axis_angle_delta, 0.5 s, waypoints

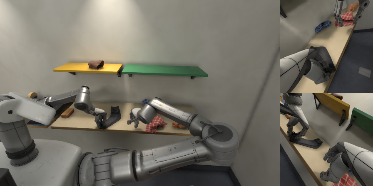R 502 -293 68, 29 11 -95, 89 35 31, 38, tips 14 24 134, 25 78 136, 6 78 135, -11 79 131. L 515 -71 21, -7 4 -100, -84 54 8, 4, tips 17 -40 134, 25 -61 135, 7 -60 135, -12 -58 131. Base. Camera -238 -360 622, 91 4 -42, 5 -100 2

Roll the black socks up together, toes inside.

right position: 0.0 0.0 0.0; gripper: 3.8; thumb: 0.0 0.1 0.0; index: 0.0 0.0 0.0; middle: 0.0 0.0 0.0
left position: 0.4 -0.2 0.0; rotation: 0.75 0.66 -0.01 1.1; gripper: 0.0; thumb: 0.1 -0.6 0.0; index: 0.0 0.9 0.0; middle: 0.0 0.5 0.0; ring: 0.0 0.7 0.0
base: 0.0 0.0 0.0
